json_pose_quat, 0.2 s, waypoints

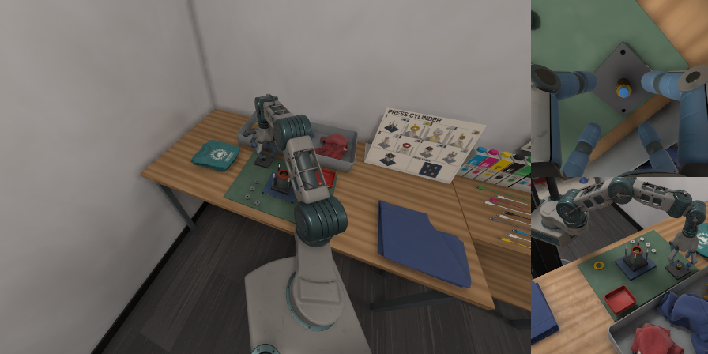R 732 24 93, 0 0 -100, 83 -55 0, 72, tips 0 -45 157, 45 0 157, 0 45 158, -45 0 157. Base. Camera 17 150 733, 64 -12 -76, -18 -98 0
{"arm": {"position": [0.732, 0.024, 0.093], "rotation": [0.002, 0.880, 0.474, 0.001], "gripper": 0.072, "thumb": [0.000, -0.045, 0.157], "index": [0.045, 0.000, 0.157], "middle": [0.000, 0.045, 0.158], "ring": [-0.045, 0.000, 0.157]}, "base": [0.000, 0.000, 0.000]}

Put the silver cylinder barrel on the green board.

{"arm": {"position": [0.708, 0.018, 0.139], "rotation": [0.001, 0.880, 0.474, -0.001], "thumb": [0.000, -0.046, 0.157], "index": [0.046, 0.000, 0.157], "ring": [-0.046, 0.000, 0.157]}}
